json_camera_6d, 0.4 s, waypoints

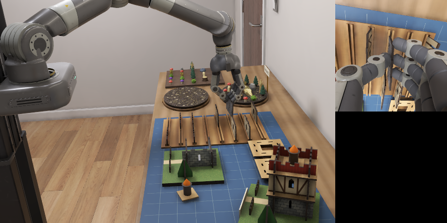R 235 -58 1476, 14 92 37, 99 -16 1, 0, tips 0 -10 176, 30 11 178, 0 11 177, -30 11 178. Base. Camera 624, -8 -93 -37
{"arm": {"position": [0.235, -0.058, 1.476], "rotation": [-0.068, -0.366, 0.928, 0.987, -0.159, 0.009], "gripper": 0.000, "thumb": [0.000, -0.010, 0.176], "index": [0.030, 0.011, 0.178], "middle": [0.000, 0.011, 0.177], "ring": [-0.030, 0.011, 0.178]}, "base": [0.000, 0.000, 0.000]}

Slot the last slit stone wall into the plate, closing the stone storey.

{"arm": {"position": [0.207, -0.086, 1.419], "rotation": [-0.349, -0.323, 0.880, 0.926, -0.264, 0.271], "gripper": 0.000, "thumb": [0.000, 0.011, 0.164], "index": [0.030, -0.001, 0.173], "middle": [0.000, 0.002, 0.173], "ring": [-0.030, -0.001, 0.173]}, "base": [0.000, 0.000, 0.000]}
